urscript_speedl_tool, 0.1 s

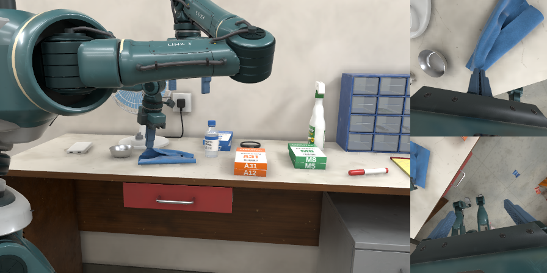R -42 75 906, 0 100 0, 72 0 -69, 110. L -189 291 1187, -12 98 16, 59 20 -78, 2. Base. Camera 469, 0 22 98, 100 -1 0

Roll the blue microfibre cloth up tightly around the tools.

speedl(in_tool([0.000, 0.000, 0.000, 0.00, 0.00, 0.00]), a=5) # right
rq_move(0) # right
speedl(in_tool([-0.022, 0.068, 0.032, 0.24, 0.04, 0.12]), a=5) # left
rq_move(247) # left
set_base([0.000, 0.000, 0.00])
